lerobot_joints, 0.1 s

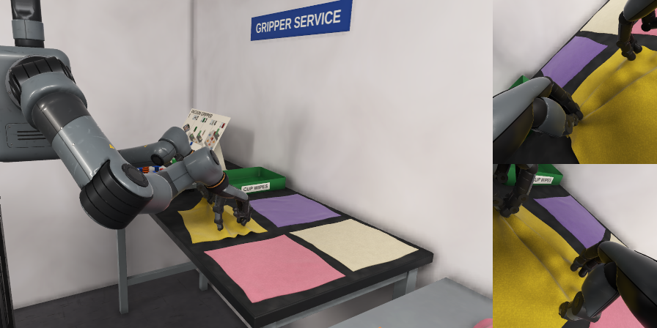R joints 19 56 -51 120 18 -59 58, 519 -156 37, 2 2 -100, 98 19 2, 56, tips 16 10 123, 27 83 125, 6 83 125, -13 40 67. L joints 18 20 -48 110 -1 -81 50, 514 20 50, 0 0 -100, -99 12 0, 0, tips 16 -54 118, 24 -56 124, 6 -62 123, -14 -43 56. Torso joints 719. Base. Camera 90 -1057 452, 45 86 -24, 89 -45 4
{"right_j1.pos": 19.1, "right_j2.pos": 56.4, "right_j3.pos": -50.8, "right_j4.pos": 120.4, "right_j5.pos": 17.5, "right_j6.pos": -59.4, "right_j7.pos": 58.0, "right_grip.pos": 59, "right_thumb_x.pos": 16.3, "right_thumb_y.pos": 10.3, "right_thumb_z.pos": 123.3, "right_index_x.pos": 26.9, "right_index_y.pos": 83.2, "right_index_z.pos": 125.2, "right_middle_x.pos": 5.6, "right_middle_y.pos": 83.3, "right_middle_z.pos": 124.7, "right_ring_x.pos": -13.1, "right_ring_y.pos": 40.4, "right_ring_z.pos": 66.5, "left_j1.pos": 17.6, "left_j2.pos": 19.8, "left_j3.pos": -47.9, "left_j4.pos": 110.4, "left_j5.pos": -1.5, "left_j6.pos": -81.1, "left_j7.pos": 49.9, "left_grip.pos": 0, "left_thumb_x.pos": 15.5, "left_thumb_y.pos": -53.5, "left_thumb_z.pos": 118.3, "left_index_x.pos": 24.3, "left_index_y.pos": -55.7, "left_index_z.pos": 124.5, "left_middle_x.pos": 5.6, "left_middle_y.pos": -62.0, "left_middle_z.pos": 122.7, "left_ring_x.pos": -13.5, "left_ring_y.pos": -42.6, "left_ring_z.pos": 56.5, "t1.pos": 719.4, "forward.pos": 0.0, "left.pos": 0.0, "turn_left.pos": 0.0}

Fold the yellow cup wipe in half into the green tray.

{"right_j1.pos": 18.8, "right_j2.pos": 55.9, "right_j3.pos": -51.2, "right_j4.pos": 119.6, "right_j5.pos": 16.8, "right_j6.pos": -58.8, "right_j7.pos": 58.0, "right_grip.pos": 59, "right_thumb_x.pos": 15.6, "right_thumb_y.pos": 9.8, "right_thumb_z.pos": 123.4, "right_index_x.pos": 26.9, "right_index_y.pos": 83.0, "right_index_z.pos": 125.2, "right_middle_x.pos": 5.6, "right_middle_y.pos": 82.7, "right_middle_z.pos": 124.7, "right_ring_x.pos": -13.2, "right_ring_y.pos": 40.4, "right_ring_z.pos": 66.6, "left_j1.pos": 17.6, "left_j2.pos": 19.8, "left_j3.pos": -47.9, "left_j4.pos": 110.4, "left_j5.pos": -1.5, "left_j6.pos": -81.1, "left_j7.pos": 49.9, "left_grip.pos": 0, "left_thumb_x.pos": 20.6, "left_thumb_y.pos": -72.4, "left_thumb_z.pos": 107.2, "left_index_x.pos": 23.4, "left_index_y.pos": -38.6, "left_index_z.pos": 116.9, "left_middle_x.pos": 5.6, "left_middle_y.pos": -52.0, "left_middle_z.pos": 118.3, "left_ring_x.pos": -13.4, "left_ring_y.pos": -42.1, "left_ring_z.pos": 56.8, "t1.pos": 719.4, "forward.pos": 0.0, "left.pos": 0.0, "turn_left.pos": 0.0}
